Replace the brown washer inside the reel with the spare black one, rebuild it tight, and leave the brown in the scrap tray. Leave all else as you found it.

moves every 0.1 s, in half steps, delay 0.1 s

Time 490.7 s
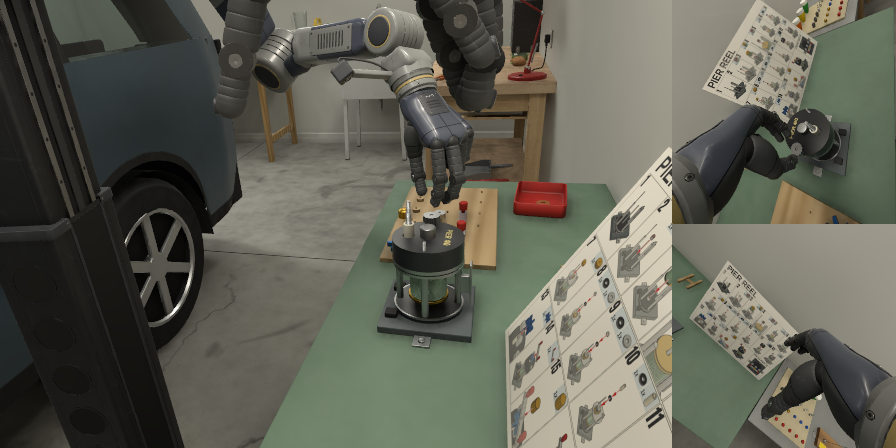C524 R500509312500600500600500492096t515488623i521606624m504606625r487607622l472604602e421513310 L529563416500600500457500590028t516474624i524432626m506431625r490459561l478460555e469524498

L518480589500472500500t499500500r500500502e458506525
L519502599500470500500r500500502l500500502
L519518601500470500500r500500502l500500502
L519526599500470500500r500500502
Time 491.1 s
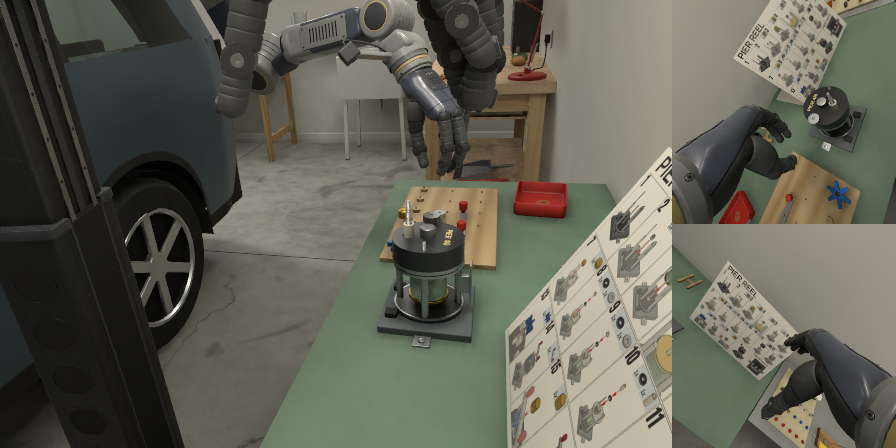C524 R500509312500600500600500492096t515488623i521606624m504606625r487607622l472604602e421513310 L534561438500600500437501577028t515475624i523432626m506432625r490459565l478460558e457526503

L521534597501468501500r500501501
L521538594501468501500r500501501e459506499
L519542593500468500500l501501501e463506495
L517548590501468499500e468508491
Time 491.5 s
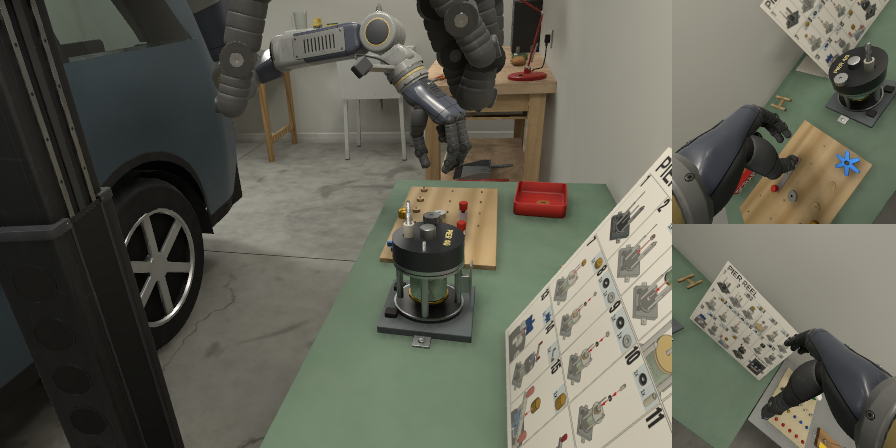C524 R500509312500600500600500492096t515488623i521606624m504606625r487607622l472604602e421513310 L538567456500600500422500562028t515475624i523432626m506432625r490460566l478460559e449527503

L516554586501468499500
L516560580500470500500
L515568570500472500500
L511570557500474500500
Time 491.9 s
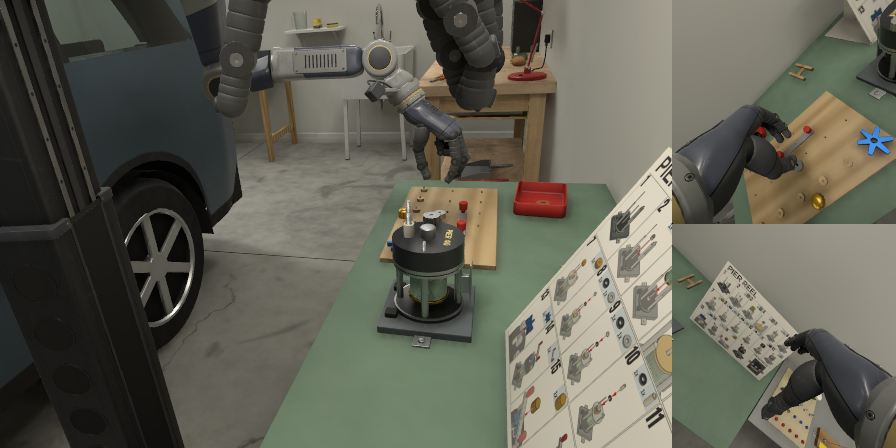C524 R500509312500600500600500492096t515488623i521606624m504606625r487607622l472604602e421513310 L542580474500600500409500542028t515475624i523432626m506432625r490460566l479461560e443529500

L508566539501478499500
L503558521501484499500
L498546507
L497532503
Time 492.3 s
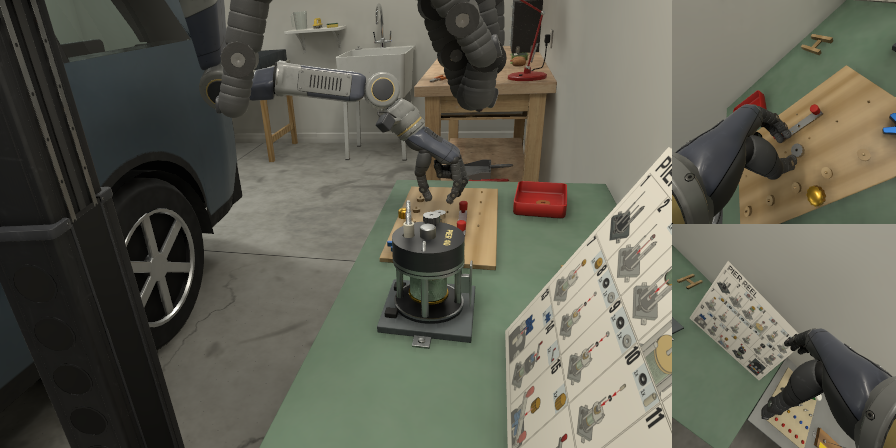C524 R500509313500600500600500492096t515488623i521606624m504606625r487607622l472604602e421513310 L544594481500600500404500529028t515475624i523432626m506432625r490460566l479461560e443531497

L499516501
hold
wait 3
L497498500
hold
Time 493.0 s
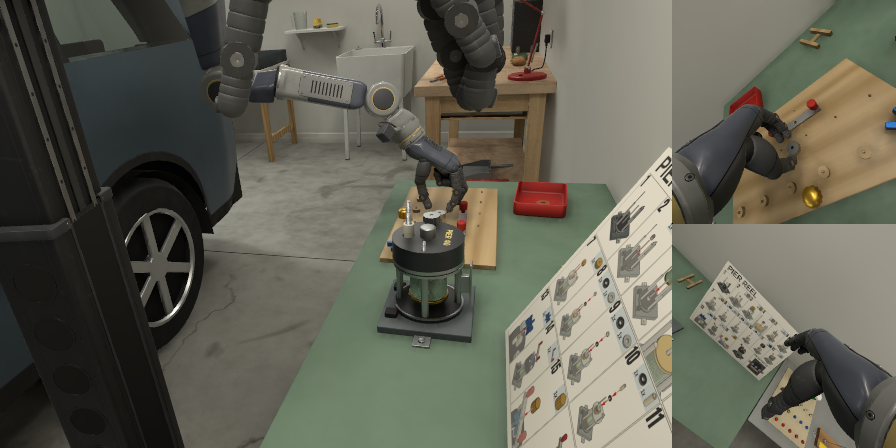C524 R500509312500600500600500492096t515488623i521606624m504606625r487607622l472604602e421513310 L544597481500600500404500529028t515475624i523432626m506432625r490460566l479461560e443531496

L497498500
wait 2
L499502499
L499506496
L499516499
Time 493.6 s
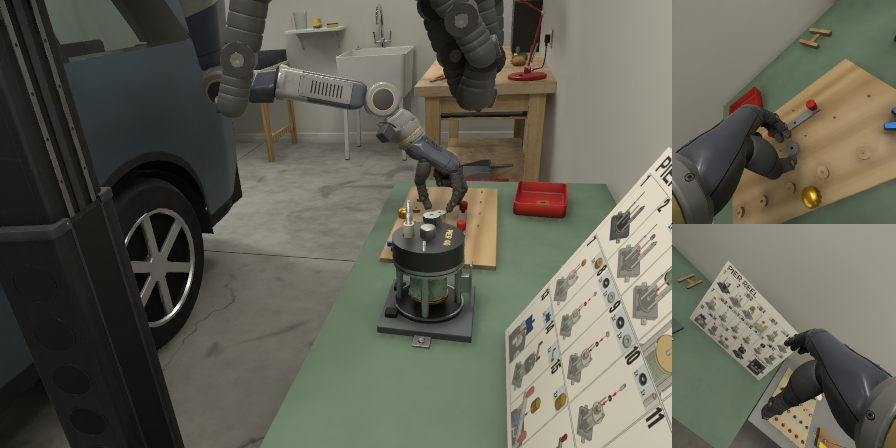C524 R500509312500600500600500492096t515488623i521606624m504606625r487607622l472604602e421513310 L544598481500600500404500529028t515475624i523432626m506432625r490460566l479461560e443531496

L499522501500498500500
L499516501
hold
hold
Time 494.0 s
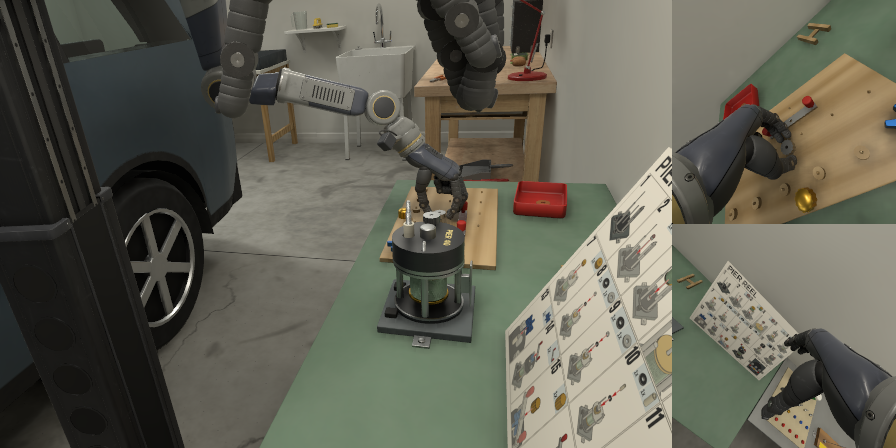C524 R500509312500600500600500492096t515488623i521606624m504606625r487607622l472604602e421513310 L544601481500600500404500528028t515475624i523432626m506432625r490460566l479461560e444531496

hold
Lt500496500i500505500m500505500
hold
Lt500496500i500506500m500505500
Lt499496500i500506500m500505500
Lt499501500i500506500m500501500
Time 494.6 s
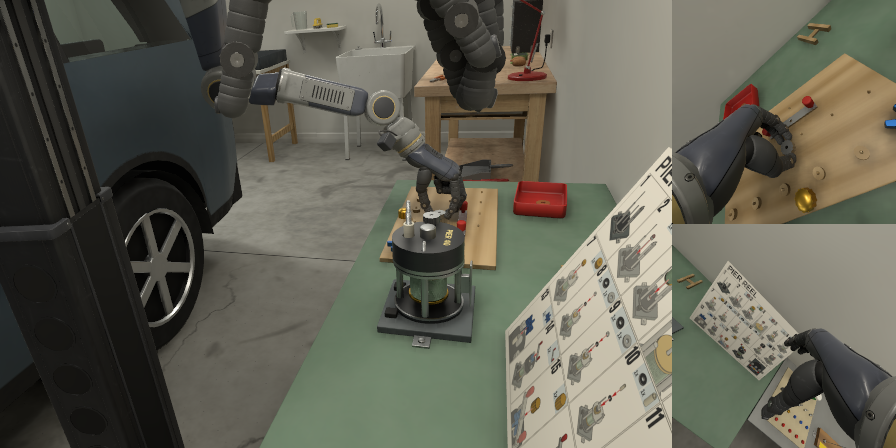C524 R500509312500600500600500492096t515488623i521606624m504606625r487607622l472604602e421513310 L544601481500600500404500528020t516472624i523437626m506436626r490460566l479461560e444531496

Lt500497499i500502499m500502499
Lt501491497i499502498m500503498r500500498l500500498
Lt502485496i499503498m500505498r500500497
Lt501489498l501500497
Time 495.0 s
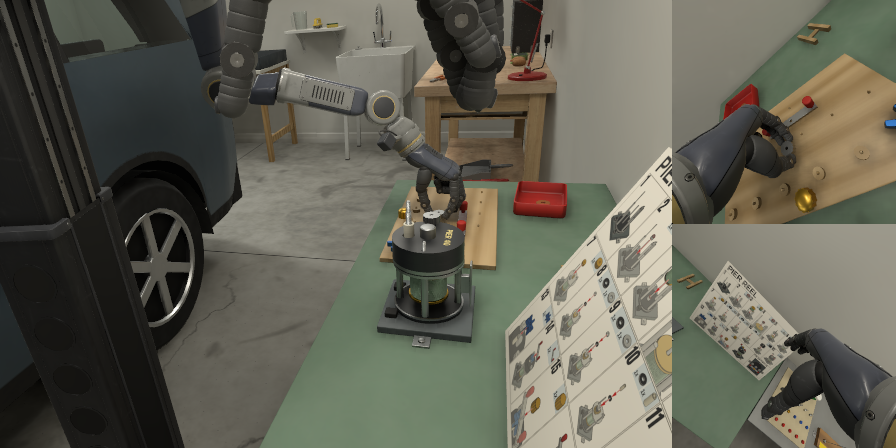C524 R500509312500600500600500492096t515488623i521606624m504606625r487607622l472604602e421513310 L544601481500600500404500528018t515472624i524439625m506438625r490460566l479461559e444531496

Li499505499r500500497
Lt501491498r500500497l501499497
Lr500500497
Lt501490497i499506498r500500497l500500498
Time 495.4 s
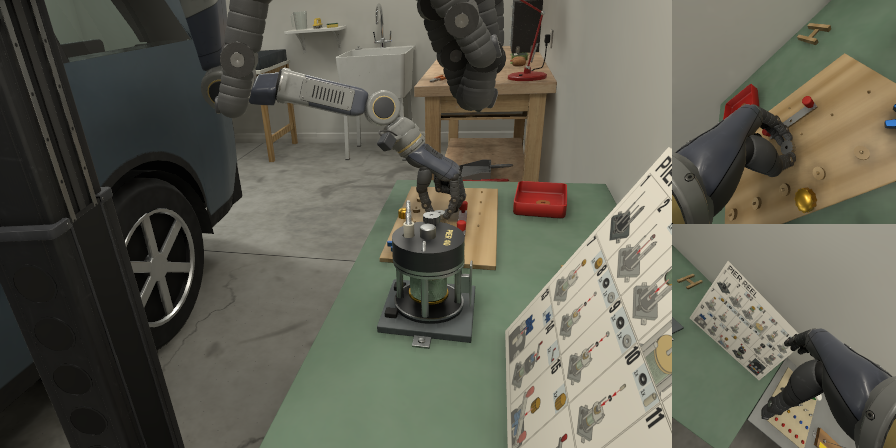C524 R500509312500600500600500492096t515488623i521606624m504606625r487607622l472604602e421513310 L544601481500600500404500528017t515470624i523438625m506437625r490460562l479461556e444531496

L499492501m500506498r500500497l500500498e502496509
L499482501t501489497l500500498
L497470503r500499498l500499498
L497458500
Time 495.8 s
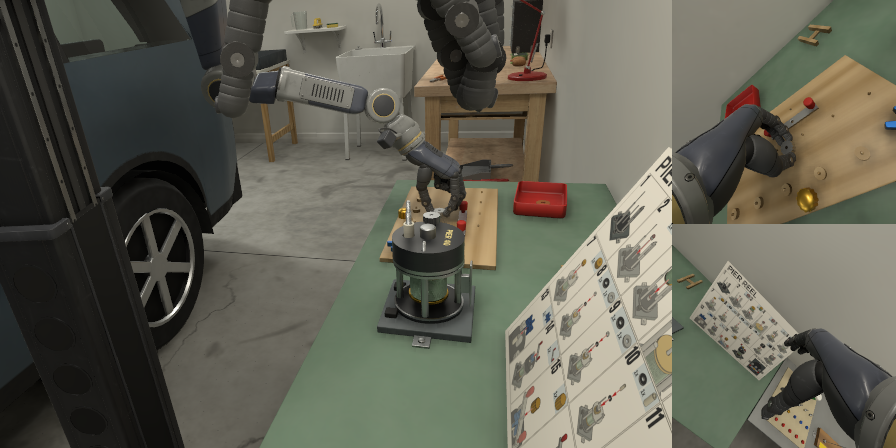C524 R500509312500600500600500492096t515488623i521606624m504606625r487607622l472604602e421513310 L544599481500600500404500528017t515470624i523439625m506438625r491460559l479460553e444531496

L497444500r499499498l500499499
L496428496500502500500t501488496m500506497r499499499l500499499
L492414491500504500500
L488404484500504500500t501487496i499506498r500498499l500499499e498494515
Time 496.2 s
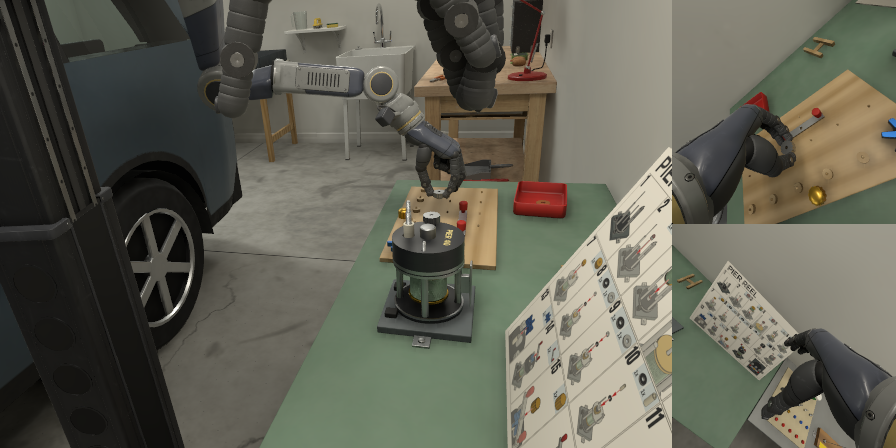C524 R500509312500600500600500492096t515488623i521606624m504606625r487607622l472604602e421513310 L544588480500600500404500529017t516470624i523439625m506438625r490459557l479459551e442531496

L484402474500504500500i499507498
L478406463500506500500
L471414450
L466420442500504503500
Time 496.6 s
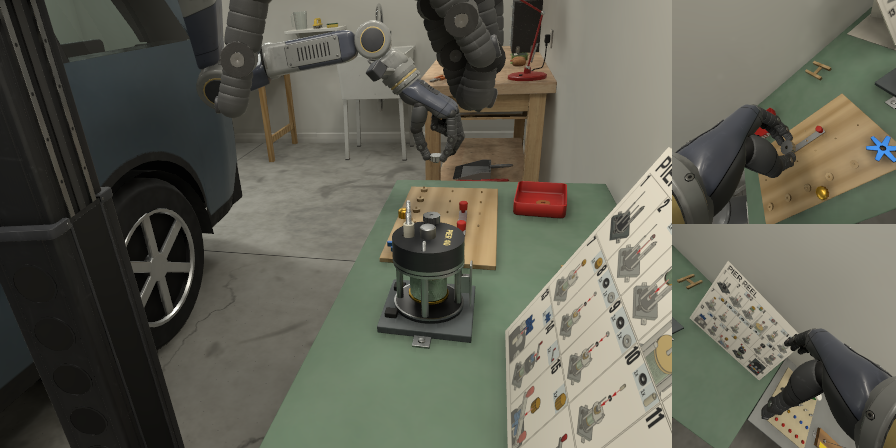C524 R500509313500600500600500492096t515488623i521606624m504606625r487607622l472604602e421513310 L540567474501600500405501532017t516470624i524439625m506438625r490457556l478458551e441530498

L464428433500502503500
L464436427500498500500
L464446419500496500500e520504487
L463456415499492501500e529502487
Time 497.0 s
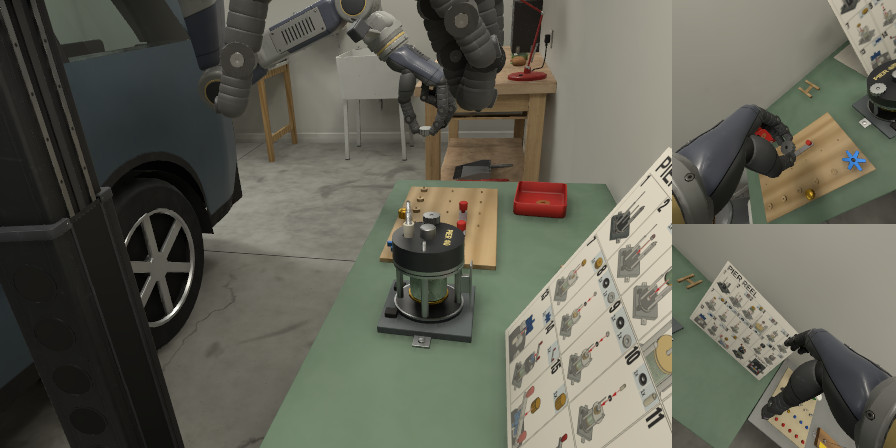C524 R500509312500600500600500492096t515488623i521606624m504606625r487607622l472604602e421513310 L533551460500600500405500533017t516470624i524439625m506438625r490457556l478458551e443531495

L465466410499490501500e536502483
L469474406500486500500e548502481
L474482402500484500500e565496479
L479490400500480500500e578492476
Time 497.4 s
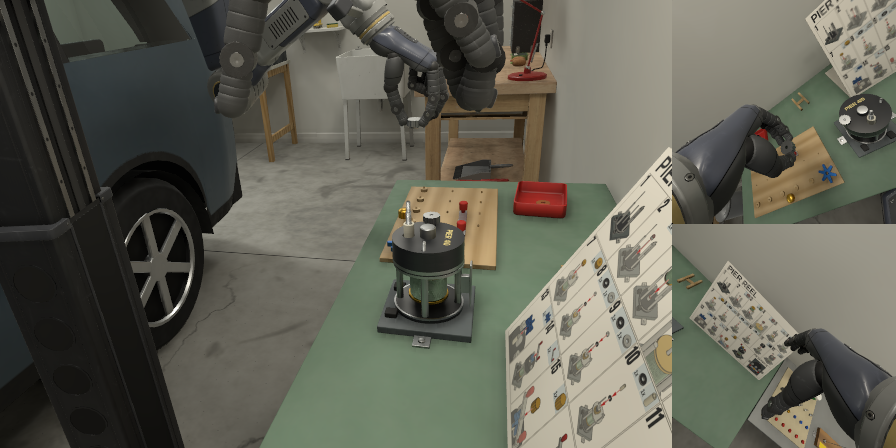C524 R500509312500600500600500492096t515488623i521606624m504606625r487607622l472604602e421513310 L526543440500600500403500525017t516470624i524439625m506438625r490457556l478458551e451532492

L484500399500478500500e585486466
L487510396497476500500e586482452
L491522398497476500500
L492532402499474499500
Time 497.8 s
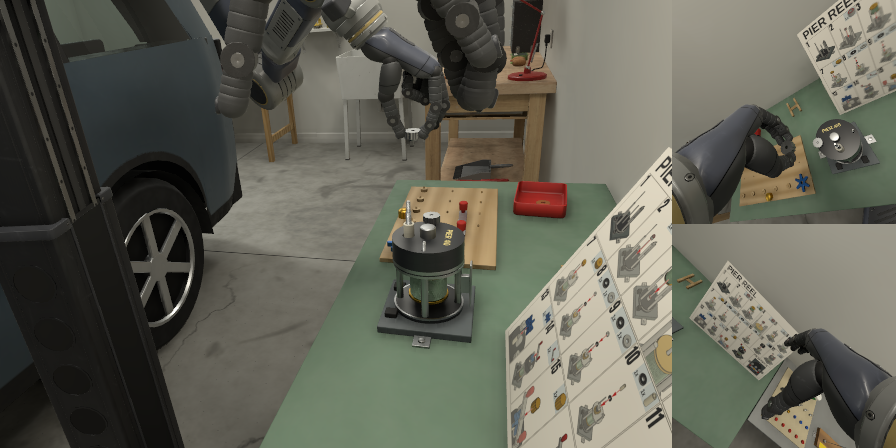C524 R500509312500600500600500492096t515488623i521606624m504606625r487607622l472604602e421513310 L523543418500600500400500509017t516470624i524439625m506438625r490457556l478458551e469529484

L495546411499474499500
L495560423500476500500
L496568445499478501500
L496566469497484500500e503498470
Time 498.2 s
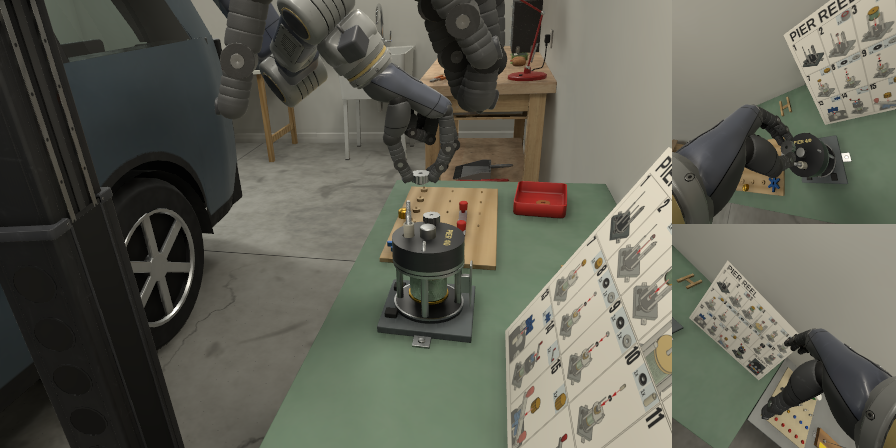C524 R500509312500600500600500492096t515488623i521606624m504606625r487607622l472604602e421513310 L522553399500600501401500489017t516470624i524439625m506438625r490457556l478458551e479526469

L498556489499490499500
L499540499
L497528503
L497516503
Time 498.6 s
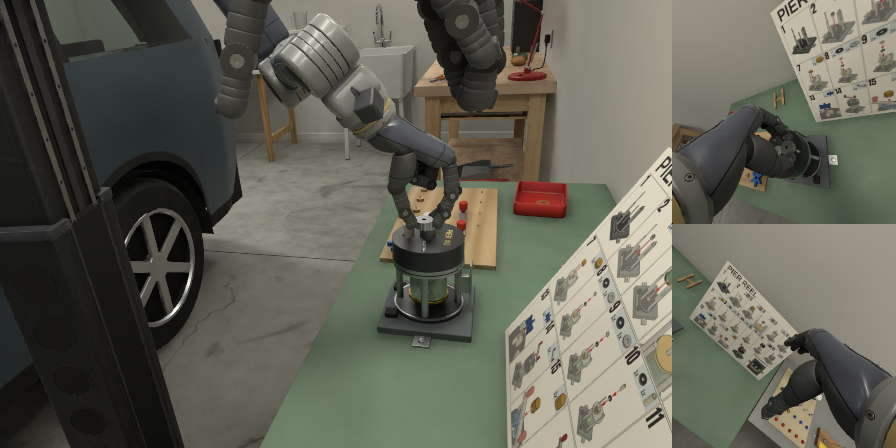C524 R500509312500600500600500492096t515488623i521606624m504606625r487607622l472604602e421513310 L522565394500600501402500481017t516470624i524439625m506438625r490457556l478458551e478526465

L499508501
hold
hold
hold
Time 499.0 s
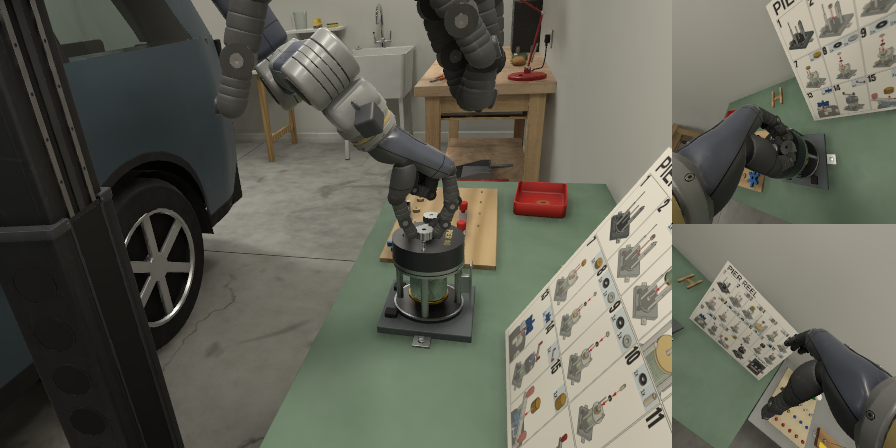C524 R500509312500600500600500492096t515488623i521606624m504606625r487607622l472604602e421513310 L522568394500600500402500481017t516470624i524439625m506438625r490457556l478458551e477527465

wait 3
L498498504
hold
hold
L497500503
hold
L496500501
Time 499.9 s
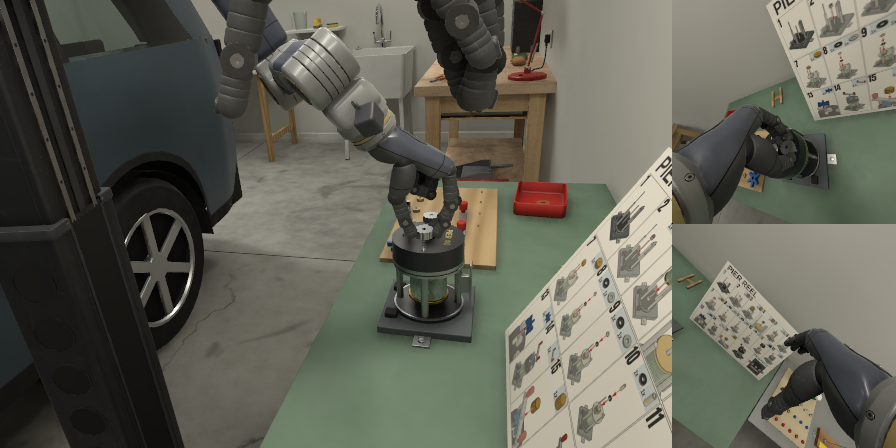C524 R500509312500600500600500492096t515488623i521606624m504606625r487607622l472604602e421513310 L522568394500600500402500481017t516470624i524439625m506438625r490457556l478458551e477527465

L497502500
L497506500
L499508501t502487497
L497508503
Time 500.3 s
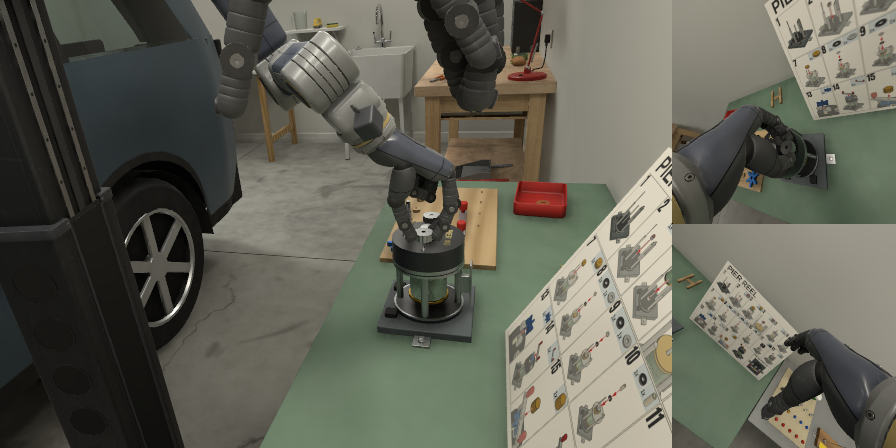C524 R500509312500600500600500492096t515488623i521606624m504606625r487607622l472604602e421513310 L522569394500600500402500481017t516470624i524439625m506438625r490457556l478458551e477527465

L497508503
L497508503
L497508503
L497506503
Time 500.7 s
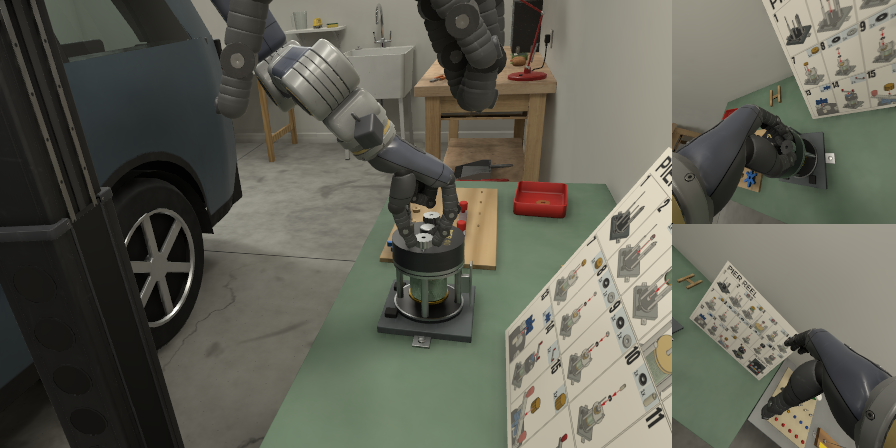C524 R500509312500600500600500492096t515488623i521606624m504606625r487607622l472604602e421513310 L522571394500600500402500481017t516470624i524439625m506438625r490457556l478458551e476527465

hold
hold
L499502501500544500500
L499502501499588501500e475510574
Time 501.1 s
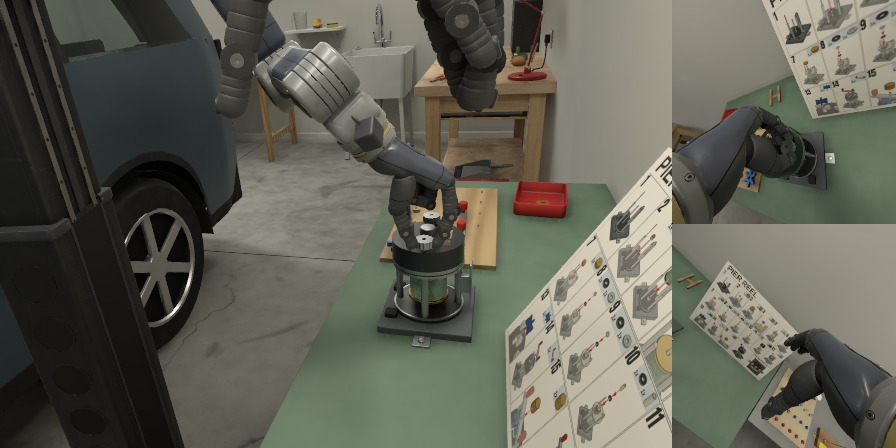C524 R500509312500600500600500492096t515488623i521606624m504606625r487607622l472604602e421513310 L522572394500600501400500493016t516470624i524439625m506438625r490457556l478458551e475528468

L497500503499604501500
L496500501500606500500e498490575
L497500500499604499500
L497500500499600499500e558450564
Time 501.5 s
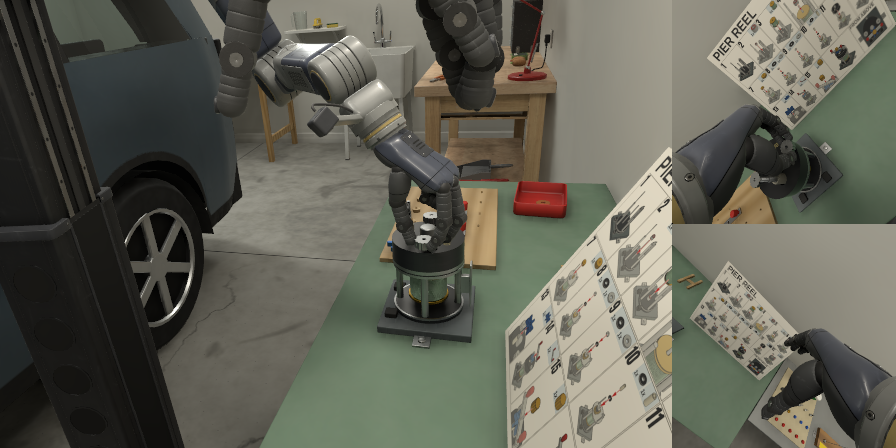C524 R500509313500600500600500492096t515488623i521606624m504606625r487607622l472604602e421513310 L522572394500600501419499558016t517469624i524439625m506437625r490457556l478458551e473528481

L496500501500594500500
L496500501499588501500
L497500503499584501500t499487496
L497500503499584501500
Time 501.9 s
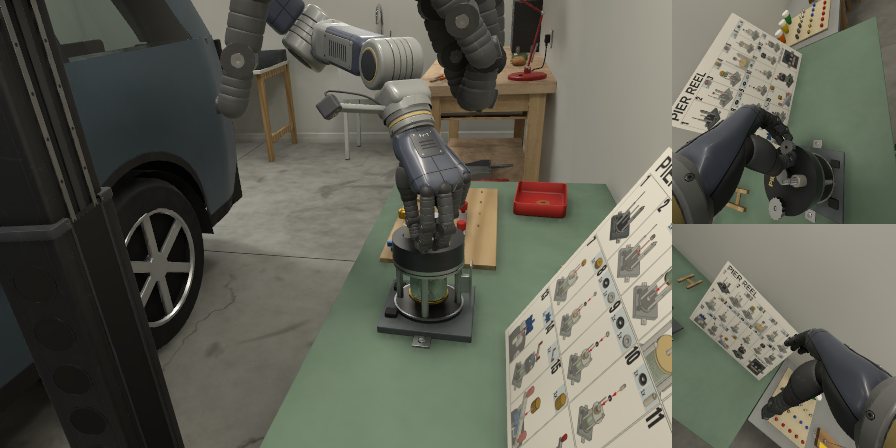C524 R500509312500600500600500492096t515488623i521606624m504606625r487607622l472604602e421513310 L522572394500600501474499597016t517470624i524439625m506438625r490457556l478458551e487515491

L497500503501586501500
L499500501501594501500
L499500501499602501500
L496500501499606501500
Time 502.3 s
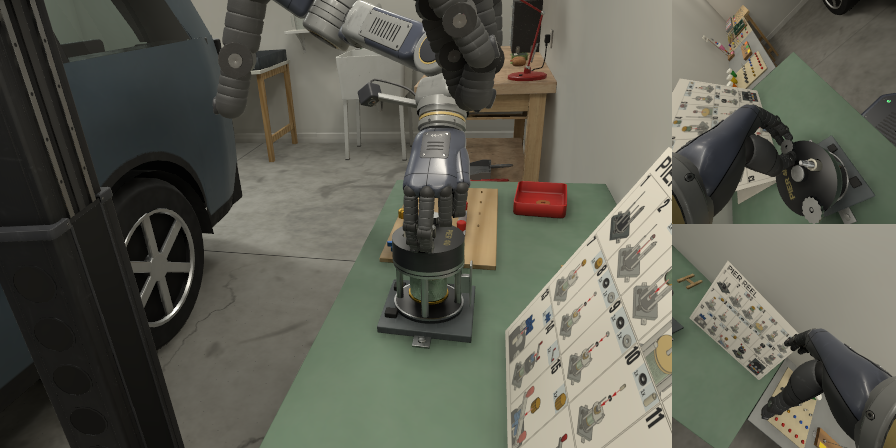C524 R500509312500600500600500492096t515488623i521606624m504606625r487607622l472604602e421513310 L522572394501600501549499587016t517469624i524439625m506438625r490457556l478458551e500505480

L496498501499604501500
L497498500499572501500
L497498500501530501500
L496498501
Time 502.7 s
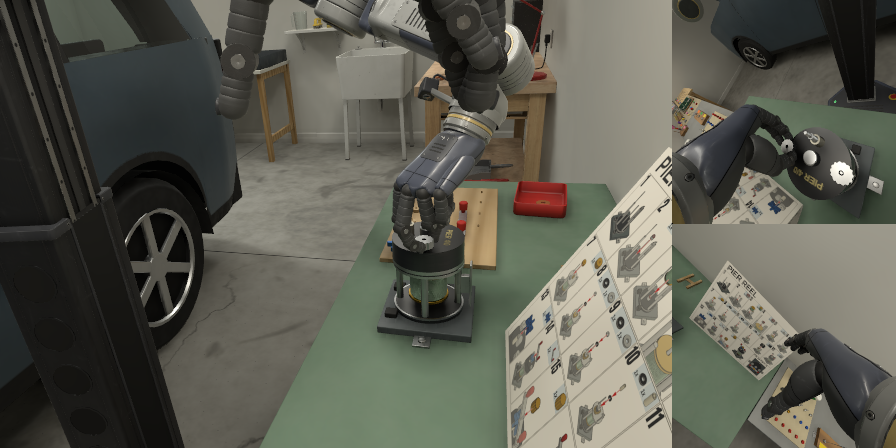C524 R500509312500600500600500492096t515488623i521606624m504606625r487607622l472604602e421513310 L522572394500600500585500552016t518469624i524438626m506438625r490457556l478458551e504500465

Lt497488496m500506498
Lt497490497i499507498m500505499
L496498501500498500500t499496499i500503499m500502499
L497498503500494500500t501500500i500499500m500500499
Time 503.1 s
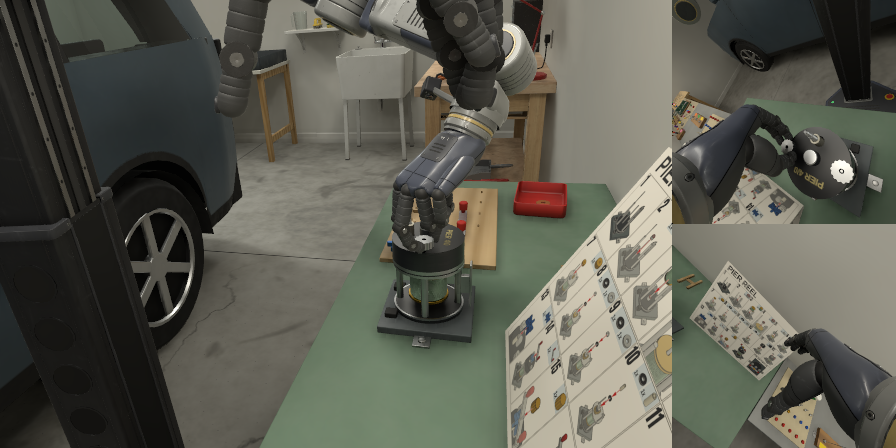C524 R500509312500600500600500492096t515488623i521606624m504606625r487607622l472604602e421513310 L522572394500600500585500552017t517470624i524438626m507437625r490457556l478458551e504500464

L497500503500462500500t501502500i500498500m500498500e495512545
L496500504500422500500t500503500i499497500m500497500
L495500507500400500500t500504500i499496500m500496500e467536603
L497500506500396500500e459530591
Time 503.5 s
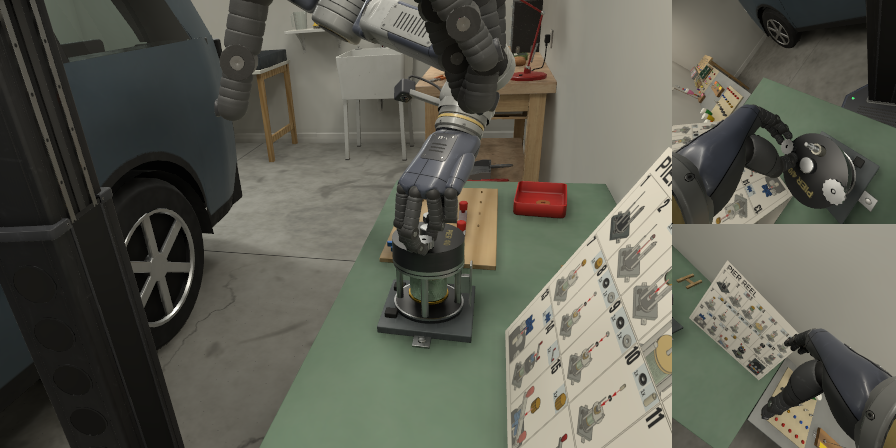C524 R500509312500600500600500492096t515488623i521606624m504606625r487607622l472604602e421513310 L522572394500600501559499581023t518473624i524435626m507435625r490457556l478458551e503503474

L496498501500402500500t499501500i500497500r500501502l500501502e451536568
L494498500500410500500l500502504e445544547
L496498498499414499500
L499498499499416499500t499500500m500499500r500500502l500500503
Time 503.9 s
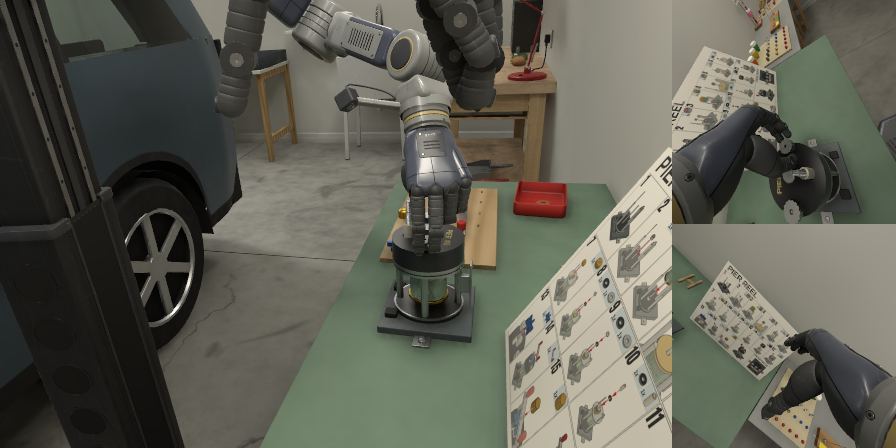C524 R500509312500600500600500492096t515488623i521606624m504606625r487607622l472604602e421513310 L522572394500600501492499600027t517474624i524432626m507433625r490458558l478460553e492511489

L499500501500416500500t499500500r500501506l500500503
L500500503500410500500t499500500
L500500503500402500500r500501505
L500500503501396499500t499500500l501500502
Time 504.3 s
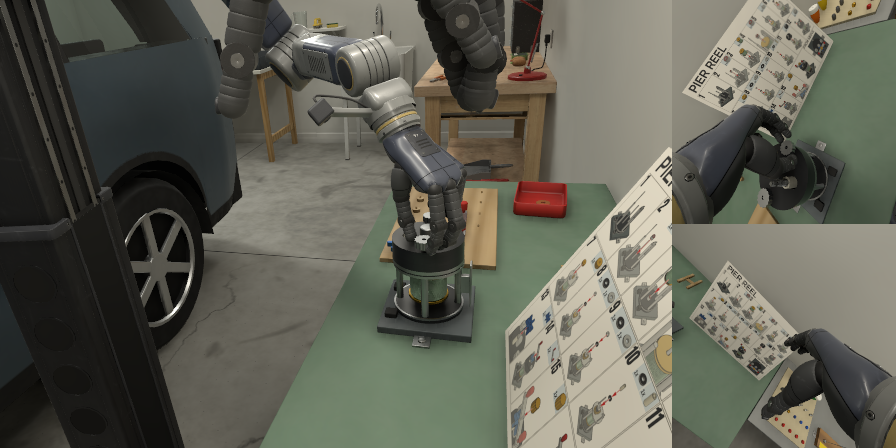C524 R500509312500600500600500492096t515488623i521606624m504606625r487607622l472604602e421513310 L522571394499600500433500574028t516474624i524432626m507432625r490459563l478460557e479522489

L498502504503394500500r500500502e477526427
L498504504503394500500r500500501
L500502506503394500500
L498502504503394500500l500501501e541478409
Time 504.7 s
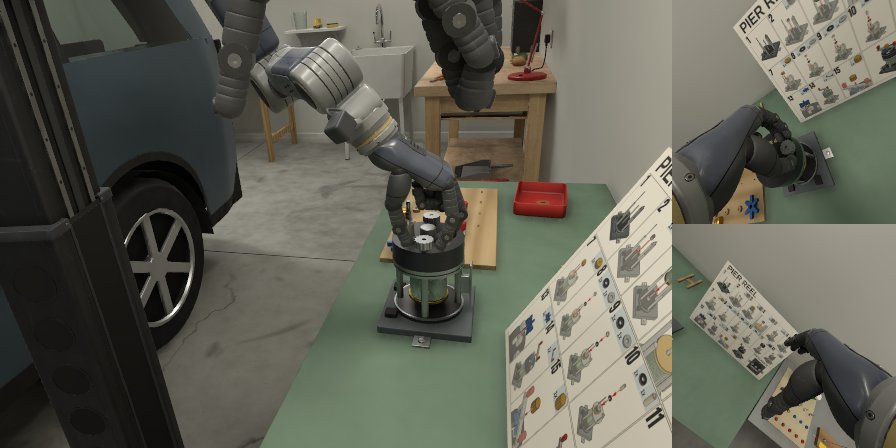C524 R500509312500600500600500492096t515488623i521606624m504606625r487607622l472604602e421513310 L522572394499600499400499505028t515475624i524432626m507432625r490460566l479460558e472529474

L497500503501394499500
L496498501501424499500
hold
L497498503501494501500
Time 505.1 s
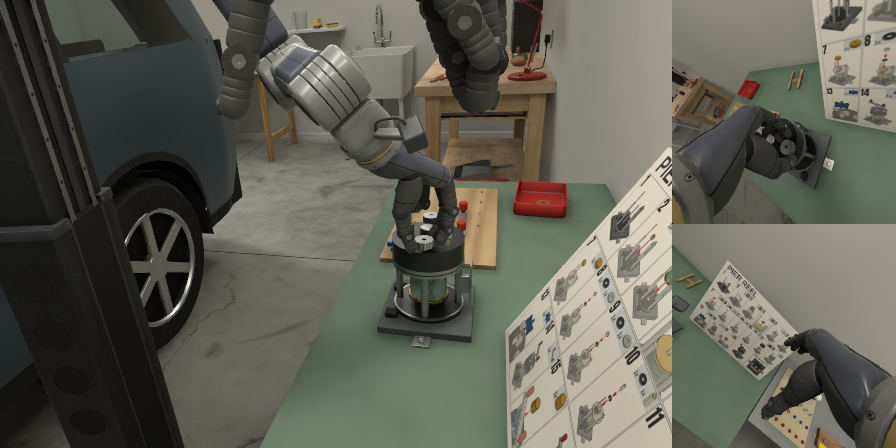C524 R501509312500600500600500492096t515488623i521606624m504606625r487607622l472604602e421513310 L522572394500600500417500445028t515475624i524432626m507432625r490460566l478461559e478525456

L498498504
Lt500498500i500503500m500501501
Lt500495500i500506500m500504501
L500500503i500506500m500505500
